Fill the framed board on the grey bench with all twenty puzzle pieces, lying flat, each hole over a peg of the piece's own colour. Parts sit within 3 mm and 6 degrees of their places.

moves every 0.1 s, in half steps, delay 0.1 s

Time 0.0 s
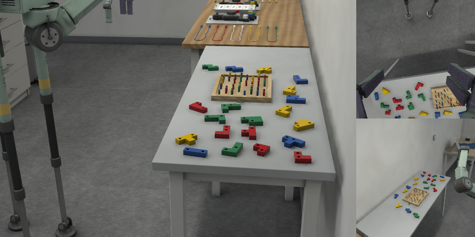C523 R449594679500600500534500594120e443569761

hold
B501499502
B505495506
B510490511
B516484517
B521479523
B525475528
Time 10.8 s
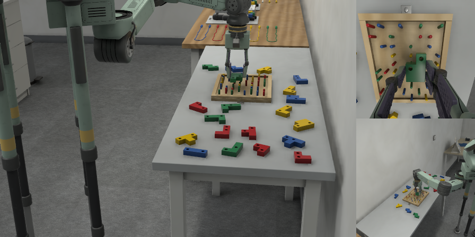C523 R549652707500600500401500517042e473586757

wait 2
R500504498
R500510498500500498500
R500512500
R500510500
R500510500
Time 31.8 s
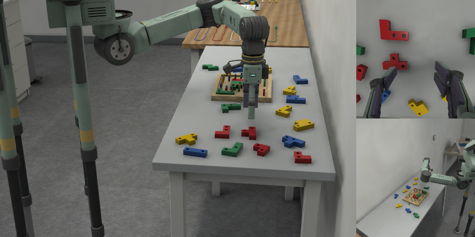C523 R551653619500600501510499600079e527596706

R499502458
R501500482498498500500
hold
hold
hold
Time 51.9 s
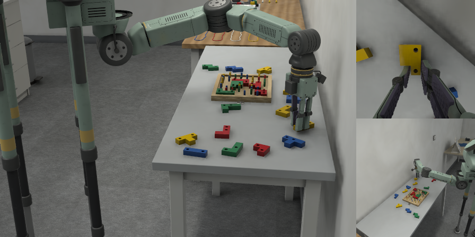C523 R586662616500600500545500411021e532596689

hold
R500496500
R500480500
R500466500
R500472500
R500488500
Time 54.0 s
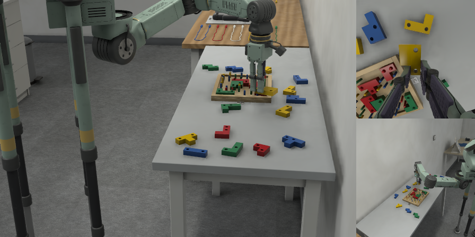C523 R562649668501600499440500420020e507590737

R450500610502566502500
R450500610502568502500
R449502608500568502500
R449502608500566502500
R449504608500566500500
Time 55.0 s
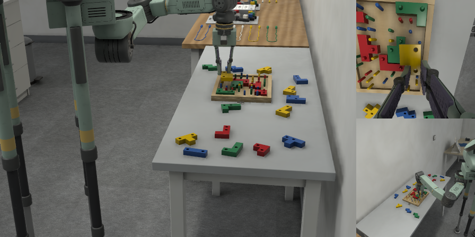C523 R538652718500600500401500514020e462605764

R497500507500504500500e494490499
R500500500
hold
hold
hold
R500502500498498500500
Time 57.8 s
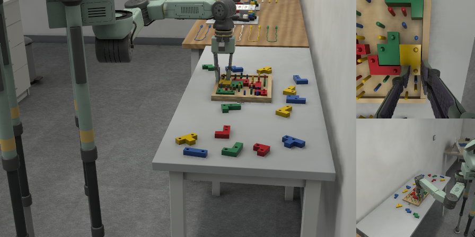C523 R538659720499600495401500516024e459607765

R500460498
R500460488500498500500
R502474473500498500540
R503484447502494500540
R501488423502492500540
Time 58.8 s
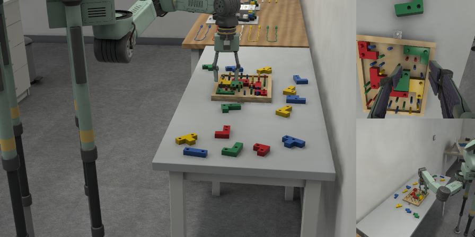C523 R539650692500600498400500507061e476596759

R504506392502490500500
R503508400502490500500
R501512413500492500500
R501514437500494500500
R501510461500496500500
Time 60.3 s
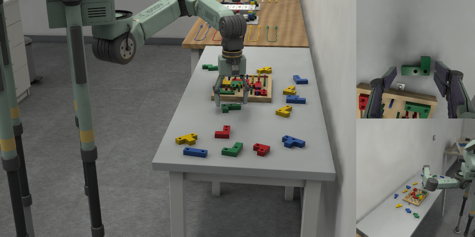C523 R540660660500600500400500495079e502593742

R500504500500500500500
hold
hold
R500500500500500500480
hold
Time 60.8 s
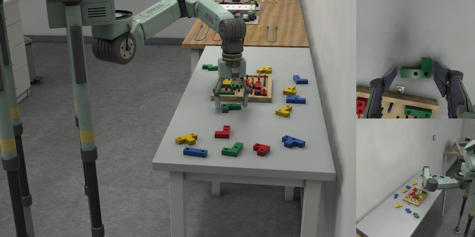C523 R540662660500600500400500495079e502594742

hold
hold
hold
hold
R500498500
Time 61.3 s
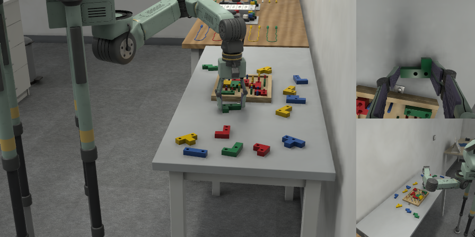C523 R540662660500600500400500495064e502594742

R500480500500500500494
R500466500
R500472500
hold
hold
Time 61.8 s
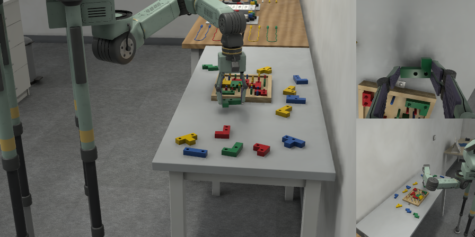C523 R540658660500600500400500495064e502592742

R500500500
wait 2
R506488509500510500500
R514476520500520500500
R524468536500536500500
R535468551500554500500
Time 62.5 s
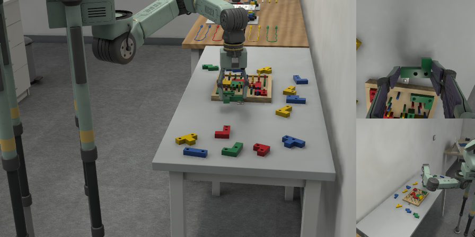C523 R541655662500600500400500502064e500592743

R545476563500568500500
R551488571500578500500
R551498572502580500500
R551500572502580500500
R551500572502578498500
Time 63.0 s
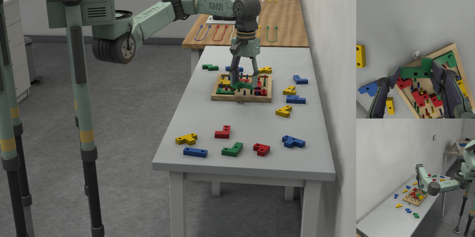C523 R554650680499600499424500565064e496598749

R551502574502580498500
R551502572502580498500
R551502571502578500500
R548506567502574500500
R542510558502564500500
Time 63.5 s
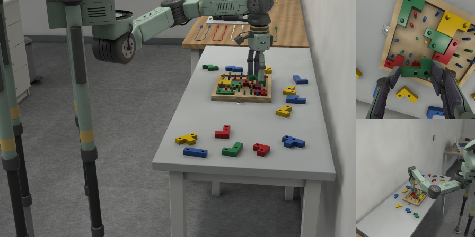C523 R567650700499600500486500599064e494604751

R531510541502546498500
R519508525500530498500
hold
R503502504500504500500
hold
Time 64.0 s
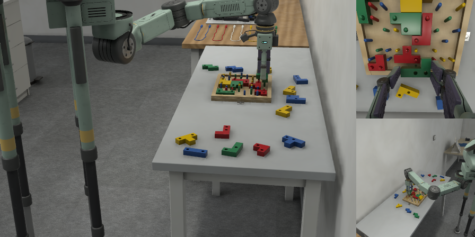C523 R573652708500600500517500599064e495607751

hold
hold
R500500498501500506500
R500502500502500510500
R502502500502500512500
R500502500504500510500e512482488
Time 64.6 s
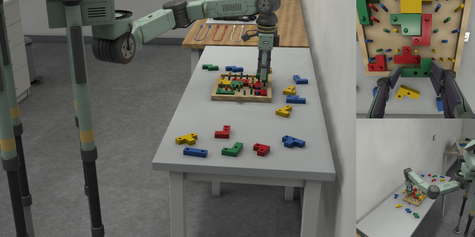C523 R573653708496600500517500599064e497606750

R500504498e503478493
R500508500e498482498
R500510500e498494500
R500510500
R500510500
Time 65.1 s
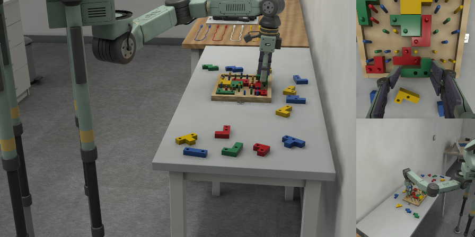C523 R573654708492600502517499599064e498603748

R500510500
R500508500
R500504500500500500510
R500502500500500500504
hold
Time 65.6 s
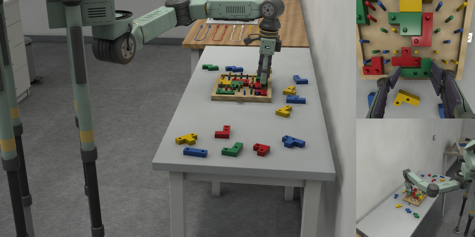C523 R573656708492600502517500599065e498604748

hold
hold
hold
R500478500
R502460498
R506466489
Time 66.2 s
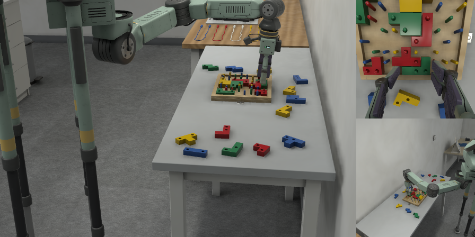C523 R573655708492600502517500599068e498603748

R516486477500502498489
R531498456499502496500
R547500433499502494500
R557502417499504494500
R564504410499504494500
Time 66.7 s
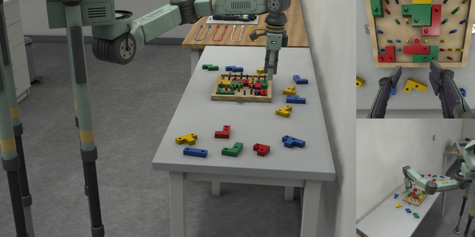C523 R579650699494600501518500598057e505601742

R560506413499504494500
R554510422499504492500
R537512443
R523510466
R510506486
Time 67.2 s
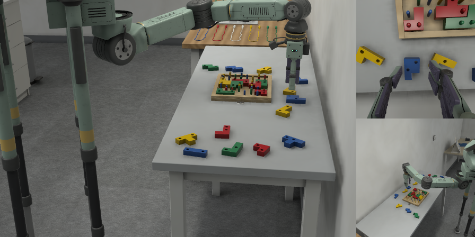C523 R594652678499600501521500598057e519602726

R503502495498500498500
hold
hold
hold
R502518500
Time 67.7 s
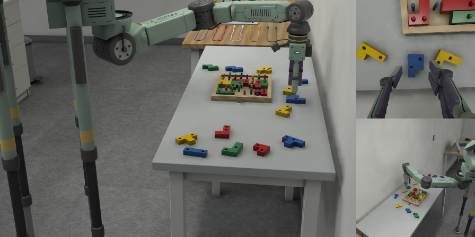C523 R595653676500600500521500598057e520602725

R502536500
R500542500
R500534502502500498500
R500524502
R500512500500500500500
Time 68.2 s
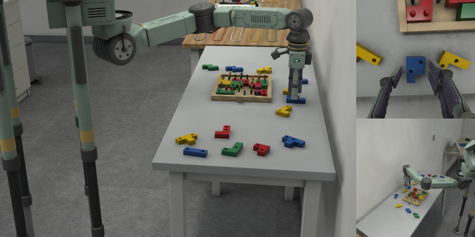C523 R595661676500600500521500598057e520606726

hold
hold
R500500500500500500480
hold
hold
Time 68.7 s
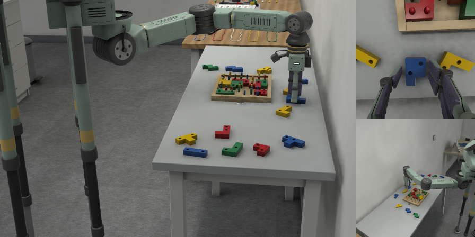C523 R595662676500600500521500598057e520607726

hold
hold
hold
R500496500500500500494
R500480500
R500466500
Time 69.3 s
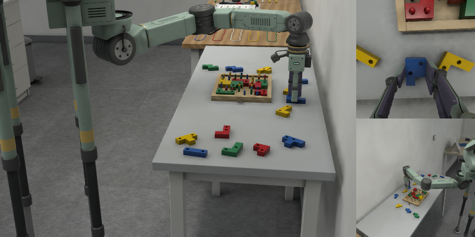C523 R595662676500600500521500598042e520607726

R500472498
hold
R500500500
hold
hold
hold
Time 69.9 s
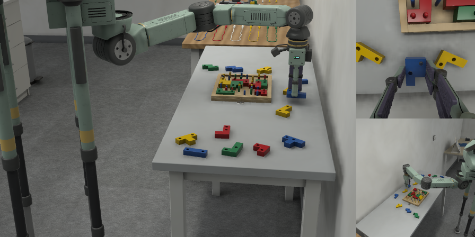C523 R595657676500600500521500598042e520604725

R489486506
R474472513
R449466521
R428468531500498500500
R409478538
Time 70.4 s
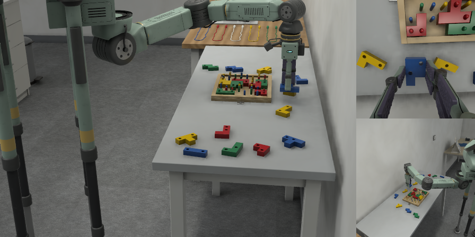C523 R590653678501600500521500598042e516602730

R398488544498498502500
R394498544499498504500
R394500542
R396502542500498502500
R396504544500496502500
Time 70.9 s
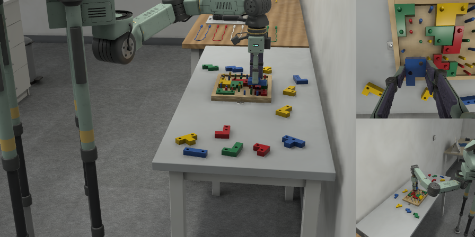C523 R561650690501600500519500598042e496600749

R403508541
R417510535
R441510524
R464508514498498502500
R483504507
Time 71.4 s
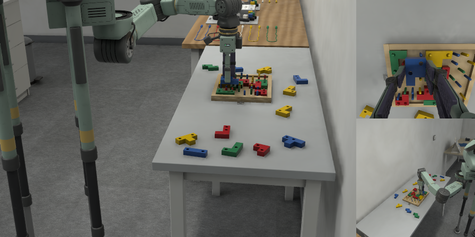C523 R541651699501600500518500598042e475602760

hold
R500500500
hold
hold
R498504500
R498508500502502498500
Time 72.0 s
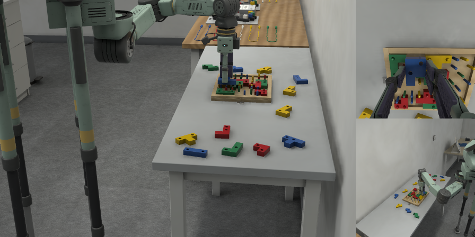C523 R538652700500600500517500599042e473602761

R498512500
R500512500
R500510500
R500508500
R500508500
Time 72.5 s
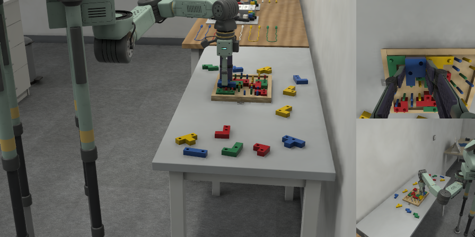C523 R538655700501600500518499598042e472604762

R500506500500500500510
R500502500500500500504
hold
hold
hold
